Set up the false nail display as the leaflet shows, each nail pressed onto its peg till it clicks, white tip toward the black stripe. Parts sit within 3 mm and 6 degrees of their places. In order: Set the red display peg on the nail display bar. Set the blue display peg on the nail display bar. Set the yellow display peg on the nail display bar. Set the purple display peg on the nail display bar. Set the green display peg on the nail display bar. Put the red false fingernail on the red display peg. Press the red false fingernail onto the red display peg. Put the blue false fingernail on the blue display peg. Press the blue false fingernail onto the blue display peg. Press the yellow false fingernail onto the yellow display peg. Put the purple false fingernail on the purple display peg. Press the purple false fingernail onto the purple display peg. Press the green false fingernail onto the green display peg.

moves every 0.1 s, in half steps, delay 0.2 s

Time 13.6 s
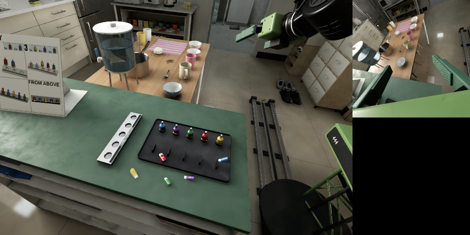C544 R568548396479555581597520512104e648419336

hold
B500497502
B500490508
B500480516
B500470524
B499462530
B498454536
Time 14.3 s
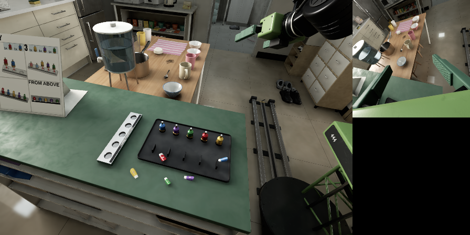C544 R567548398475555580597520517104e649419341

B497447542
B494442546
B492439549
B490437550
B486437550
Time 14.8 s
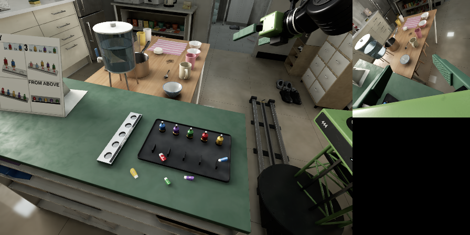C544 R566548403462555575593520532104e657419360

B484439549
B484442547
B483447544
B482454540
B484462534
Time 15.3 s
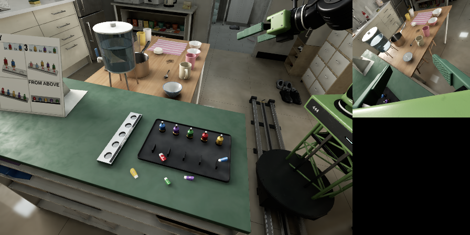C544 R570548408448555566584520550104e667419382

B486469527
B489477520
B493486513
hold
hold
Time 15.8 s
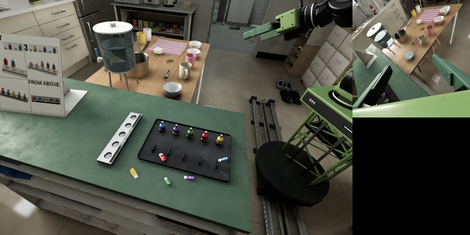C544 R574548409443555561580520557104e673419393

hold
hold
hold
hold
R492510488500496497460
R481522473500492494460
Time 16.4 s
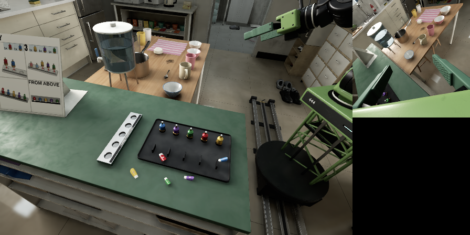C544 R574548409443555561580520557104e673419393

R462542452499486489460
R451558434499480483460
R441568424500478482460
R440570420499476483470
R439570417497474482500
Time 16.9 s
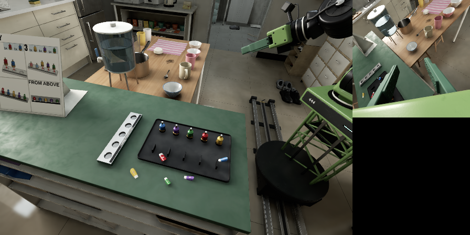C544 R563560395442562553573511568048e658424385

R441570418497476482500
R439570417497476485500
R438570416496476486500
R441570418495476488500
R440570420495476488500
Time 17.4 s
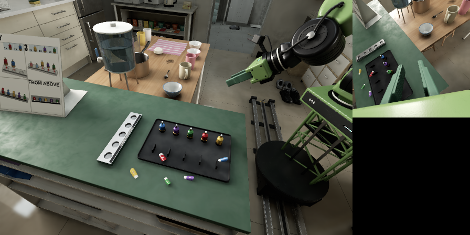C544 R546580372442572538557502582033e637435373

R441566421496476489500
R447560426497478492500
R461544443495484493500
R475528465497490495500
R489510485498494499500
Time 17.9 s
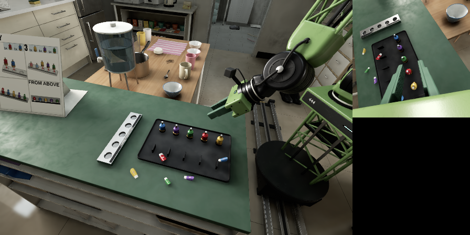C544 R531597352444579525540499592033e621448363

hold
hold
hold
hold
hold
hold
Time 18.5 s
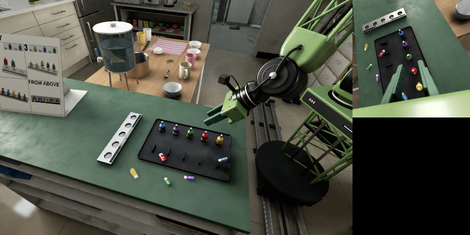C544 R530598350443579523537500593033e619449362

R498510499
R498522499
R497538497
R497548497
R495558496
R498558496
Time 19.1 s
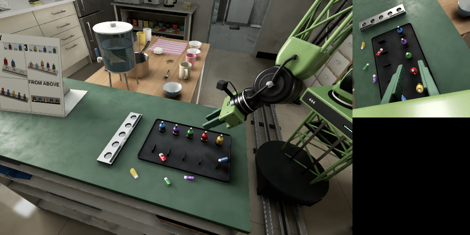C544 R529606350443579523537500593033e614454359

R500552497
R500544500
R500532500
R500518500
R502508501
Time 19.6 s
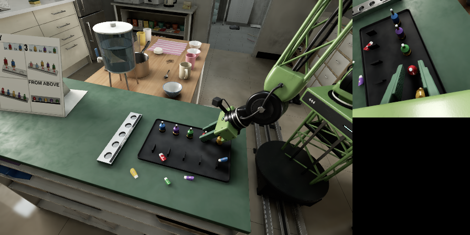C544 R529619349443579523537500593033e605463355

R500504500500500500467
R500500500
hold
hold
hold
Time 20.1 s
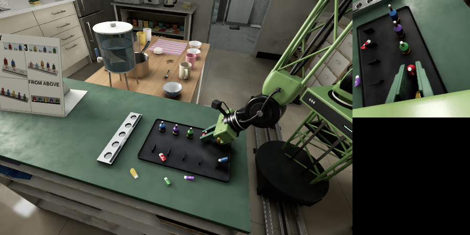C544 R529620349443579523537500593020e605463355

hold
R500498500
R500486500
R500470500
R497448500
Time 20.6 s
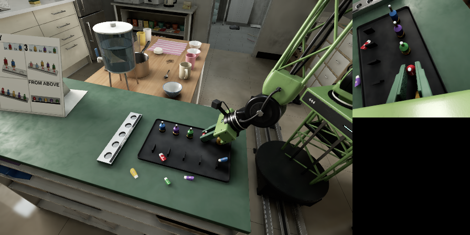C544 R529619349443579523537500593019e606463355

R488434498
R467444493502500501500
R439468485504502501500
R412492477504502501500
R397504473504502501500
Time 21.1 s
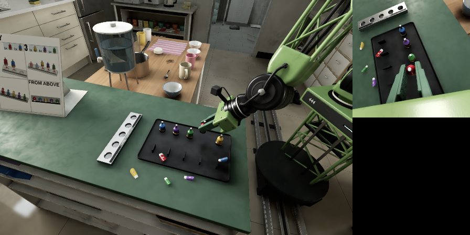C544 R521606348443579524538498593019e611457358

R390512472504502501500
R388514471503502503500
R388512471503502503500
R388514471502502501500
R388514471
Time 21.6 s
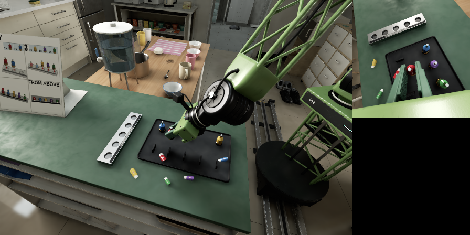C544 R492608340444578529540495591019e596472354

R388514471497500500500
R388514471
R388514471496498502500
R397512470495496503500
R409510475495496503500
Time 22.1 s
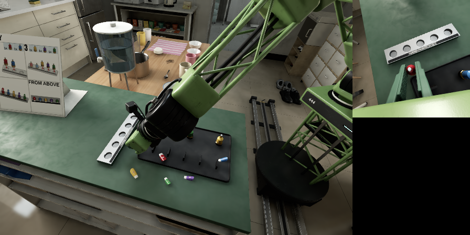C544 R461612332445579527541496591019e580492351

R436512482
R465516491497498503500
R485508495
hold
R500500500
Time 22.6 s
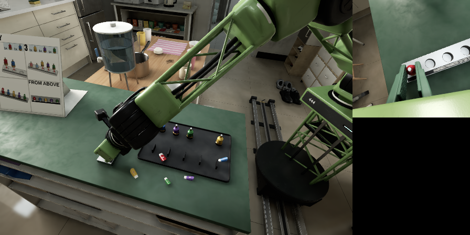C544 R446616328443579524539500592019e573505350

hold
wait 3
R500504500
R500508503
R500514503
R500516500
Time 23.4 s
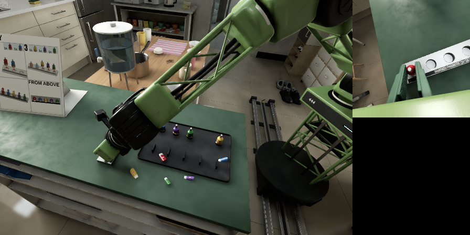C544 R446616328443579524539500592019e573505351

R501516498
R500514500
hold
hold
hold
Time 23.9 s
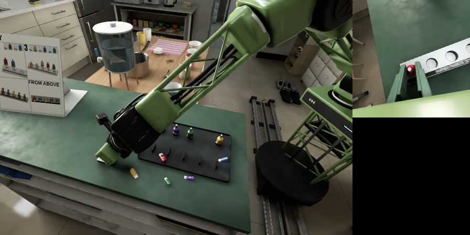C544 R446620328443579524539500592019e572507350

hold
R500502500498500499514
hold
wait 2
R500490500
R500472500
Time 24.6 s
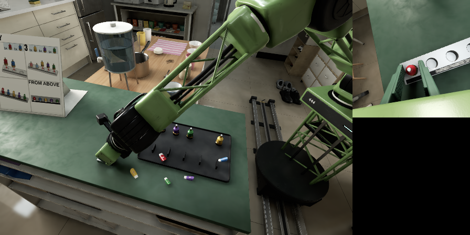C544 R446620328444579523539500592033e572507350

R505456504502502501500
R514448512
R533458526503502500500
R559478545503504500500
R575494556504506501500
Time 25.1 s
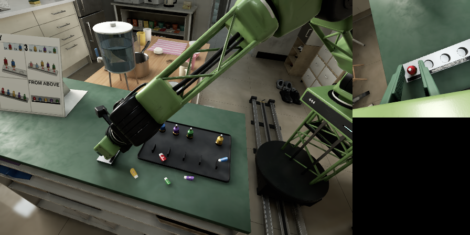C544 R448610330443579525540500592033e576498352

R585498564504506501500
R588498567502504501500
R591498569500504500500
R589498565498506499500
R583500563
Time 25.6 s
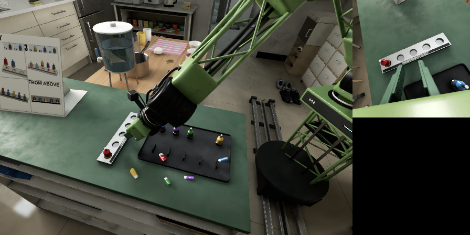C544 R470608347443577529543498590033e587479360

R569502551498504499500
R547502535
R524502518498502499500
R509502508
hold
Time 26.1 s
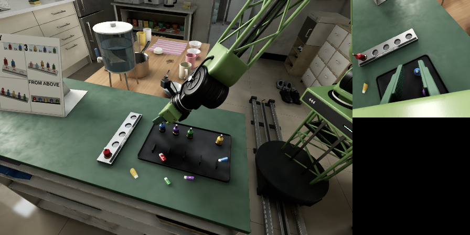C544 R489608360444578529546500589033e594470366

hold
hold
hold
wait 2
R500510500
R500522500
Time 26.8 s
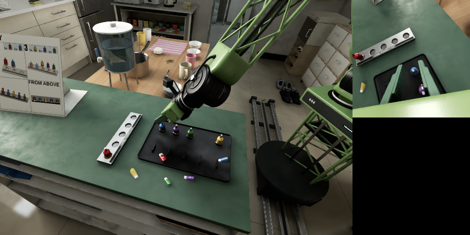C544 R489608360445578529546500589033e594469366

R502540501
R502548501
R500542500
R500526500
R500512500
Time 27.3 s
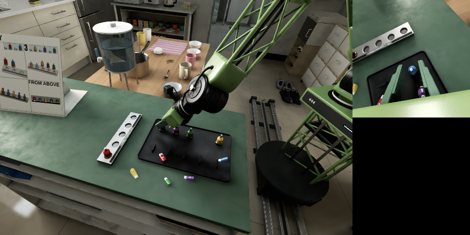C544 R489617360445578529546500589033e589475365

R500504500
hold
hold
R500500500500500500467
hold
hold
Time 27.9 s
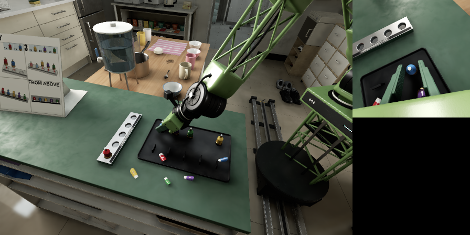C544 R490620360445578529546500589033e588476364

hold
hold
hold
R500496500
R498478499
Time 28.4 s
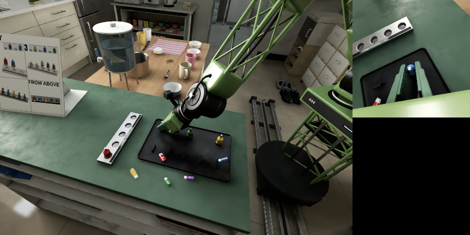C544 R490620361445578529546500589019e588476364

R491462495
R472472487500498500500
R448492474502498501500
R425500462
R410498452502498501500
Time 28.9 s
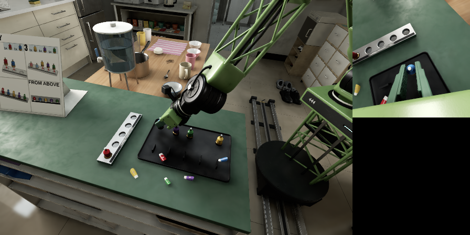C544 R485614358444578529546500589019e588476364

R402498448502496501500
R402498448
R410498452499496502500
R423500458497496500500
R448504472
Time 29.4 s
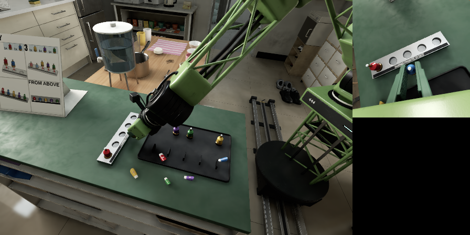C544 R460614345444578529544499590019e578492358

R469508484499498502500
hold
R496502499
hold
hold
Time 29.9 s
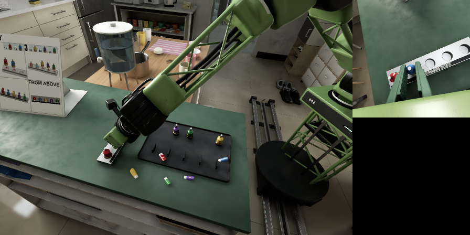C544 R450615340443578527543500590019e574499356

hold
hold
hold
R502504501
R502508501
R500514500
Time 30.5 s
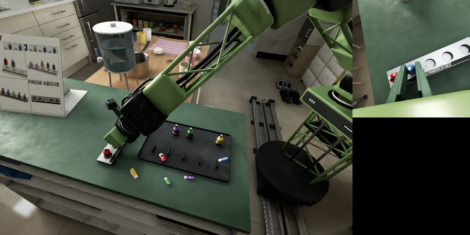C544 R450616340443578527543500590019e574499356

R500516500
R500516500
R500510500
R500506500
hold
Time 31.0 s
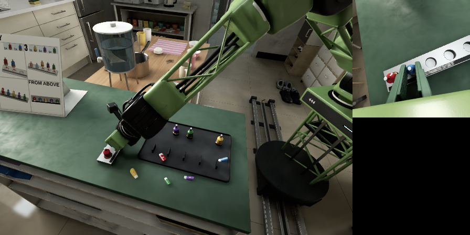C544 R450619340443578527543500591019e573501356

hold
R500502500500500500514
hold
hold
hold
R500490500
